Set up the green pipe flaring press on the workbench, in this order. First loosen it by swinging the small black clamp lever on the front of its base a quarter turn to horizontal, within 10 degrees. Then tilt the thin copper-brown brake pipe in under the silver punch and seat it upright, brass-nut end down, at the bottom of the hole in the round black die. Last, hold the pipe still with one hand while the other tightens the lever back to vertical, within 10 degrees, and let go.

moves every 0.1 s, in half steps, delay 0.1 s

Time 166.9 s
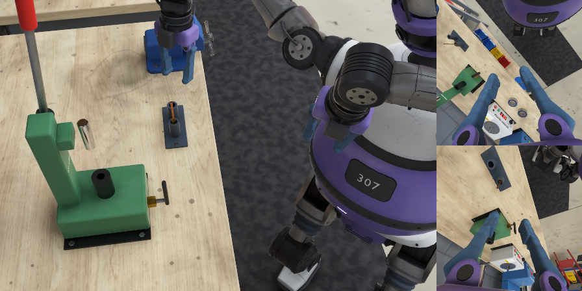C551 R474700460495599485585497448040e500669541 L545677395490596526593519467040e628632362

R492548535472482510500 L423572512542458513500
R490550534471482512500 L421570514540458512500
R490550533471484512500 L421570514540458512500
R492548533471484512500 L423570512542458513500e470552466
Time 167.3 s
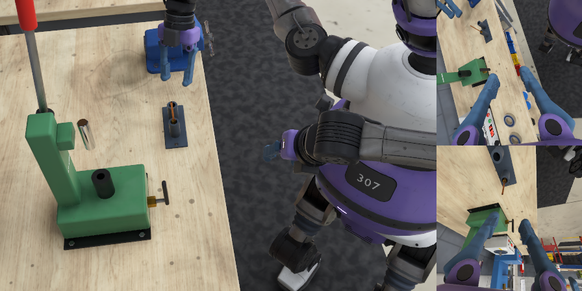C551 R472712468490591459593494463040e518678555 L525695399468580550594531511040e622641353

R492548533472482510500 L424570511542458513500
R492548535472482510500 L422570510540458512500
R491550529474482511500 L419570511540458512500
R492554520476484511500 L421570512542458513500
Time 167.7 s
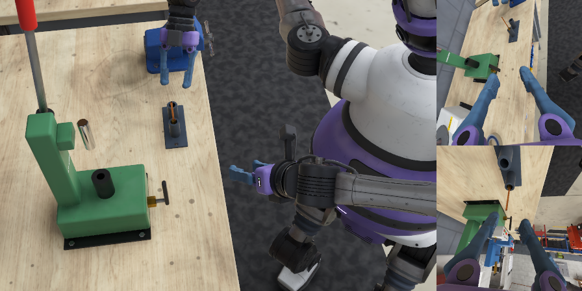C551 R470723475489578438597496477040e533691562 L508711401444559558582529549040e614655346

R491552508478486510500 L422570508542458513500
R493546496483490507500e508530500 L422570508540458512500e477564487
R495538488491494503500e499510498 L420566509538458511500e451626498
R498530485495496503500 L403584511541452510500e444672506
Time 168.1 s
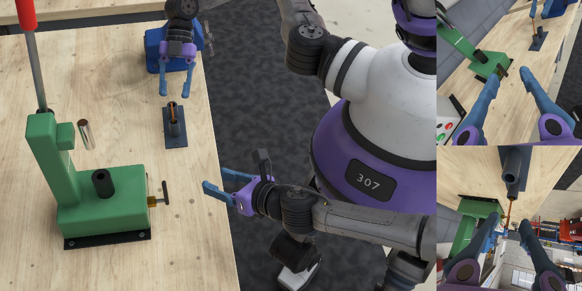C551 R468734476491567426599499487040e539702563 L494721404425537555564518575040e604673342

R496526480 L402592512536458507500e441670524
R496522480 L407558516529468509500e448636541
R499520483 L430534523517482505500e457586548
R499514483 L450518520507492504500e466542542
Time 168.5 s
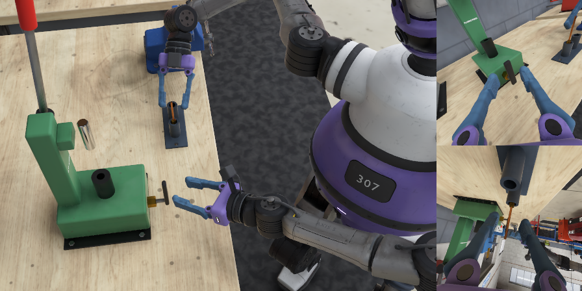C551 R467740472491566425599500488040e536704562 L475737407412524542543501590040e593702346

R498512485 L459510517e472524538
R497512489 L464510516e475518534
R498508491 L473504513
L483504507
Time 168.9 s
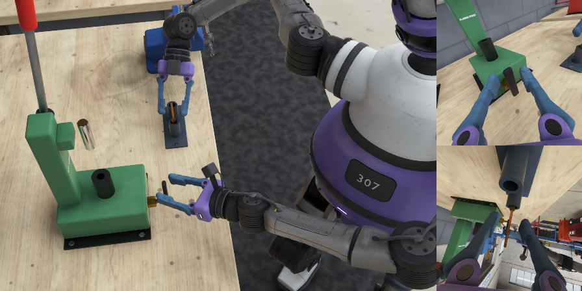C551 R467742469491566425599500488040e533703562 L466740411411522540541500591040e587709355

R501500498
hold
L500500500
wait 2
R500500500500500500460 L500500500500498500460
L502500501
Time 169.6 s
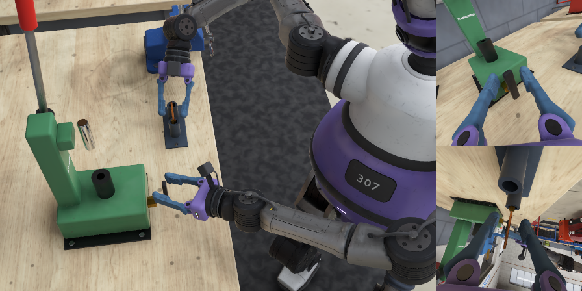C551 R467743468491566425599500488040e532703562 L465740411411522540541500591040e585710357

hold
hold
L499500504493502502500
L498500512484504506500
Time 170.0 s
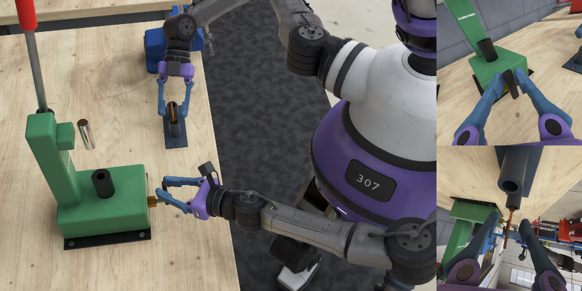C551 R467743468491566425599500488040e532703562 L465740412411522540541500591019e585709357

R500494500 L496504526471508514500
R499482502 L494510540459510519500
R501466502 L496516541450512520500
R502452501 L502522536446514521500
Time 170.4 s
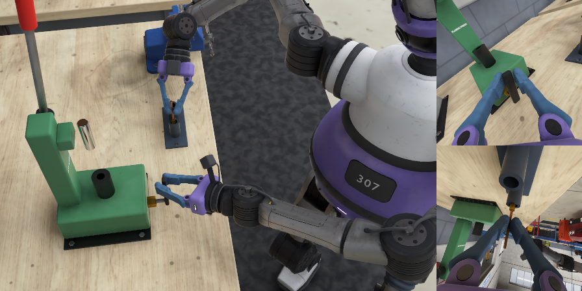C551 R467741468491566425599500488003e532703562 L464740415410521539543522587015e583709360

R501438498 L503526530445514523500
R499428496 L507530527445516523500
R490422478496508501500 L508534521445516523500
R478420454493516502500 L509536517447516524500
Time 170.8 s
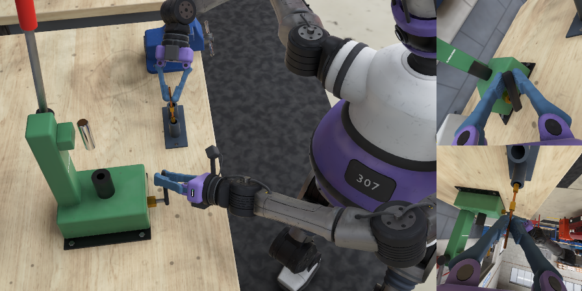C551 R466728468491566425599500488002e532701562 L462744421410522539544561566013e580708365

R466436427493526504500 L513538512447516524500e503528503
R453456407490536505500 L516540509446514521500e507534498
R449466399488540507500 L518540503448514522500
R451466398488540507500e411464455 L520536498454514520500
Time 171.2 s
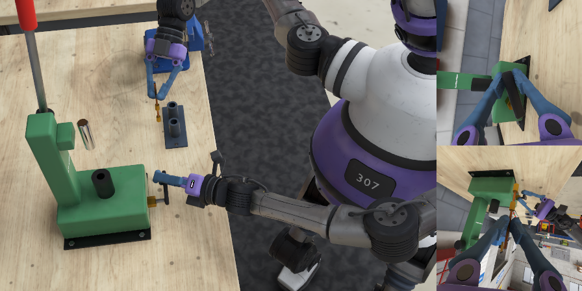C551 R460715456478563425596501473002e520693558 L461748424410521539537585537013e579712369

R452464396488538507500e397486440 L523528494466512515500e513526485
R451466398488538507500e387510424 L523522492476508510500e514522481
R452474408488534507500 L525516493488506507500e513516479
R455480422489526507500 Le513512479
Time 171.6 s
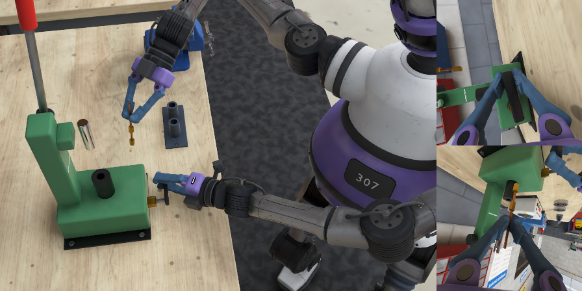C551 R448708434455556430584501446002e497689545 L460753425410522539527596508012e579716371

R464492439492516506500
R471500456496508505500
R483504474498502506500
R493502483
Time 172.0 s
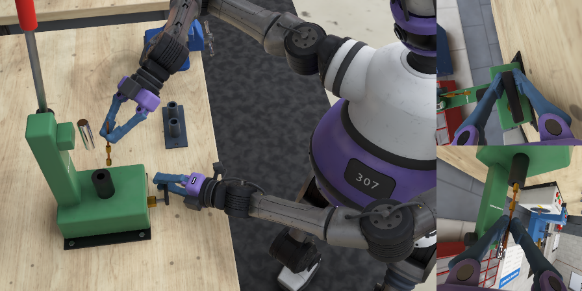C551 R438706418442549435574499433002e483695531 L460753425410522538525597504012e579716371

hold
hold
hold
hold
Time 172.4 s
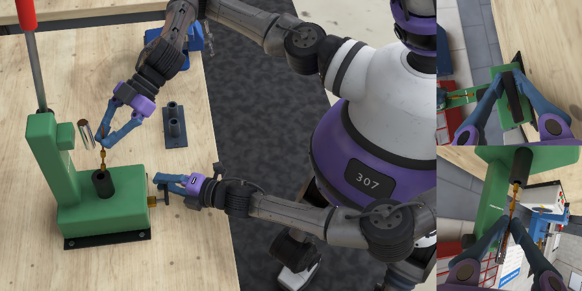C551 R436707416441547435574500433002e482696529 L460753425410522538525597504012e579717371

hold
R507496496
R508494494
hold
hold
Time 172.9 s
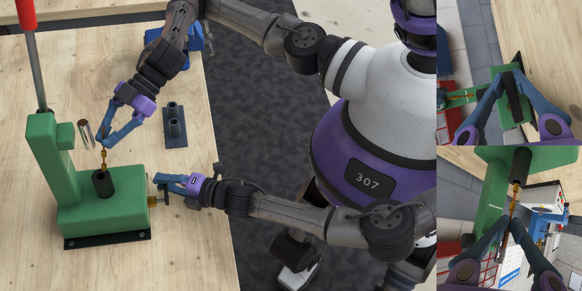C551 R437706416441547435574500433002e482696529 L460753425410522538525597504012e579717371

R504498495500500500500 L525504493
R500500492 L525498493
R497504489498500499500 L525496493
R496506486
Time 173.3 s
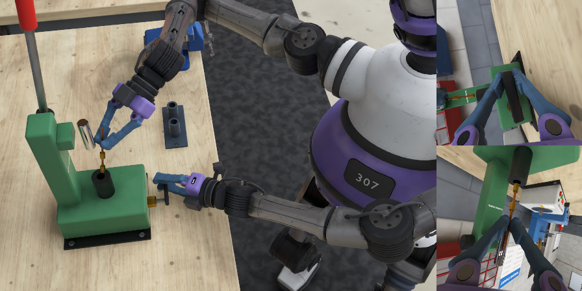C551 R436707415441548434574499433002e481697528 L460753425410522538525597504012e579716371

R499508489501500498500
R502510492503500497500
R504512495505500497500
R504512495505500497500
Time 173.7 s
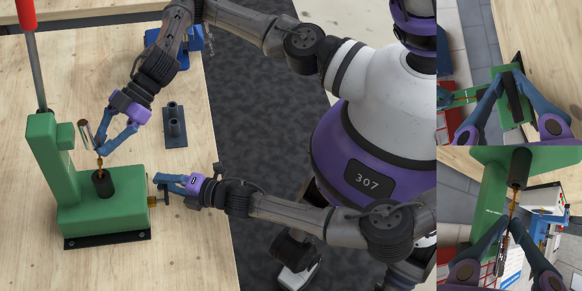C551 R434710413443549435574498433002e480698526 L460753425410522538526597504012e579716371

R504514495506500495500
R502516494506500495500
R502514494508500494500
R500514494511500493500
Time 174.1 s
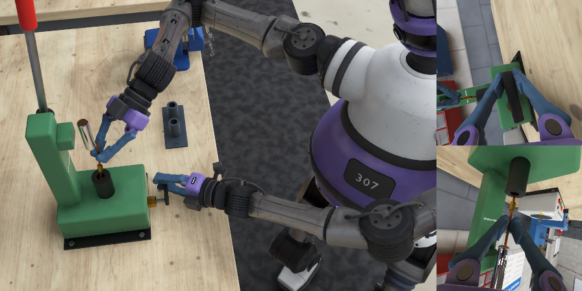C551 R433715412445555437574498433002e479699524 L460753425410522538525597504012e579716371

R498512491514500489500
R499512489514500488500
R502518492511500493500
R505524497505500497500
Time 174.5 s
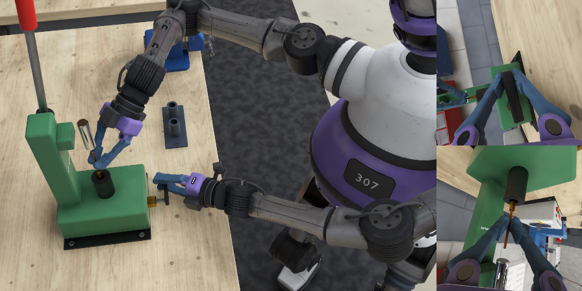C551 R432719410450565443574498433002e475701519 L460753425410522538525597504012e579716371

R506522500
R506514500
R507506498
R507504498
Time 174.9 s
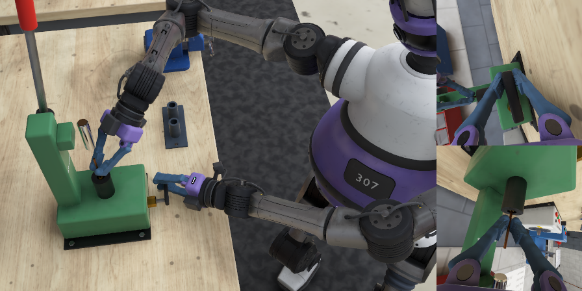C551 R431724410450566443574498433002e475702518 L460753425410522539525597504012e579716371

hold
hold
R506504500 L525492493507502498500
L525484493517498493500
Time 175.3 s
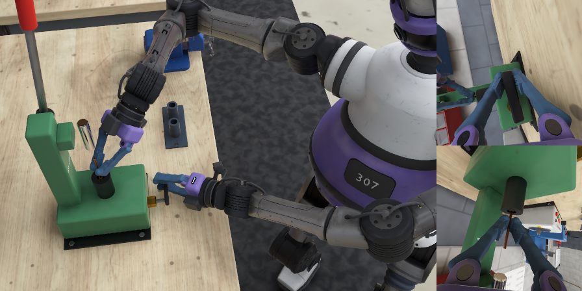C551 R432724410450565443574498433002e475702518 L460753425410522538525597504012e579716371

L526474489531496486500
L527464485541494481500
L527464481548492479500
L525466480551490478500
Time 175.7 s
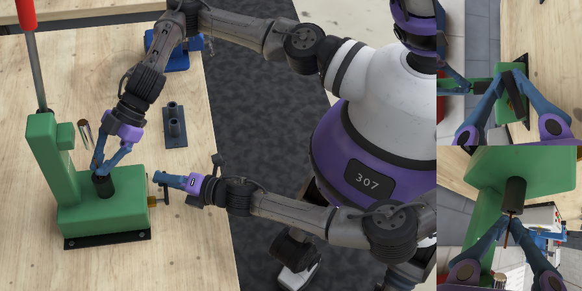C551 R432724410450565443574498433002e475702519 L461749424410522539535589530012e579713369

L525466474551490476500
L523468471551490478500
L520470466549490477500
L520472462549490477500
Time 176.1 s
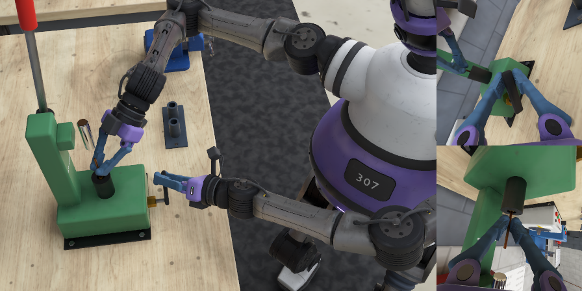C551 R432724410450565443574498433002e475702519 L462744421411521539544562565013e581713365

L519476458549488477500
L518480453549486477500
L519484451546486478500
L518490453541488481500
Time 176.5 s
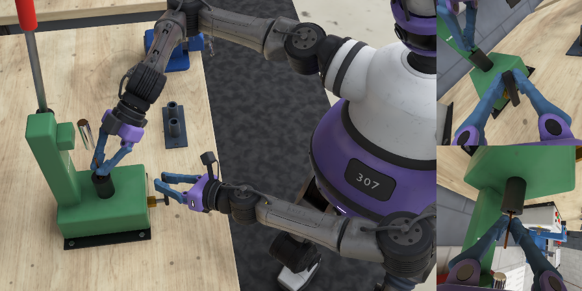C551 R432724410450565443574498433002e475702519 L463741416411522541545523586012e583711361

L518494460531490486500
L519496466520492489500
hold
L518498476501494496500
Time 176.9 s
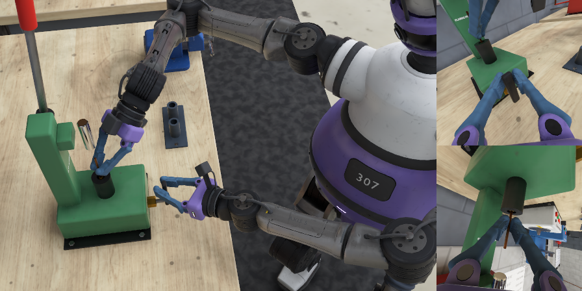C551 R432724410450565443574498433002e475702519 L463740413411521542543501590012e585712359

hold
hold
R505502497502500501534 L515496484501496498537
R505500497 L516496490
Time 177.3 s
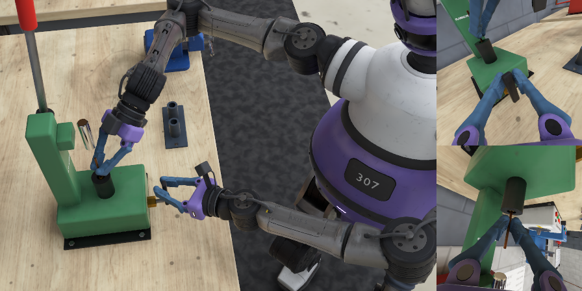C551 R432724410450565443574498433002e475702519 L463740413411521541542500591012e585712359

L515496492
R504494499
R507496506 L512496495
R508498515 L514498494
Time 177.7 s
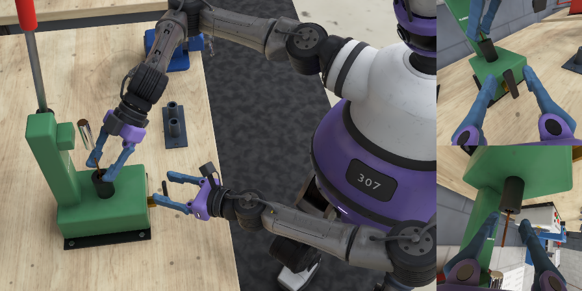C551 R433724410450566444574499433040e475702518 L466740411411521540541500591050e586711357

R524492526 L529492486
R537486538 L548484481e535488454
R545474551 L561472472e546478443
R552462557 L567464470e553470441
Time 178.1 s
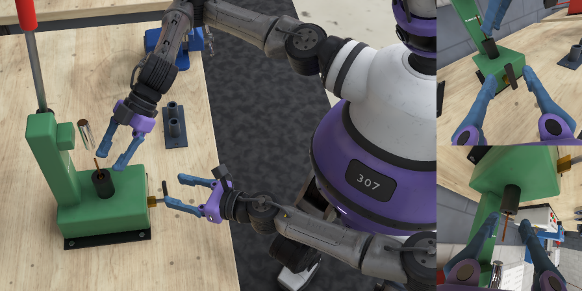C551 R439722417450566444574499433040e479699525 L474737408411522539540500592050e591709350

R550458557 L565456471e551462448
R544462549 L557456475e549460456
R531472534501500498500 L541468483e534466470
R517484520 L522482488e522482482
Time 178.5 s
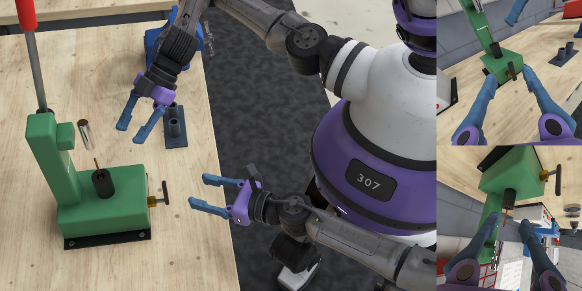C551 R449713429450565444574499433040e488692537 L488728402411521539540500592050e602701338

R506494508 L508492494e511492493
R501498502 Le500496500
L499500502
hold
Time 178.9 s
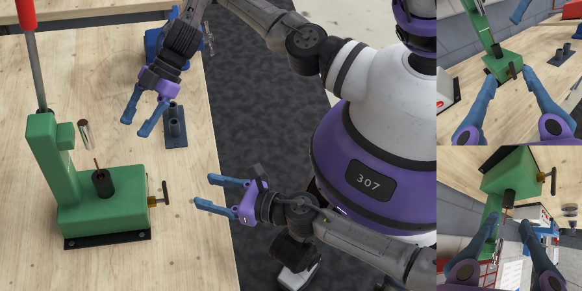C551 R451711430450566444574498433040e491691539 L489726401411522539540500591050e605699336

hold
L500500500
R498502501
R496502501
R496502501
hold
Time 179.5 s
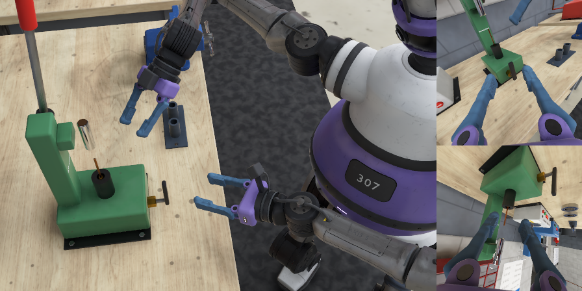C551 R450711431450566444574498433040e491691539 L489726401411521540540500591050e605699336

hold
hold
hold
hold
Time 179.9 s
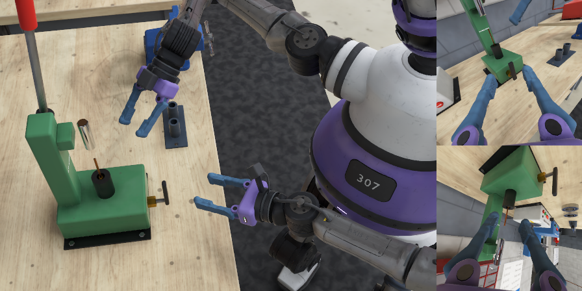C551 R450712431450566444574498433040e491691539 L489726401411521540540500591050e605699336

hold
hold
hold
hold
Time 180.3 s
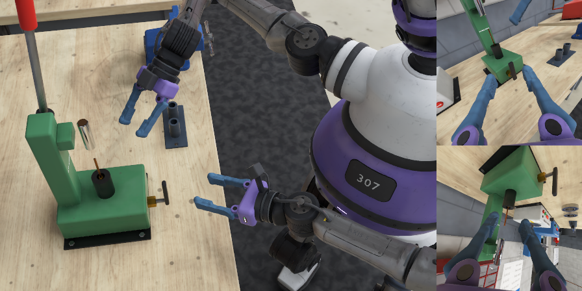C551 R450712431450566444574498433040e491691539 L489726401411521540540500591050e605699336

done
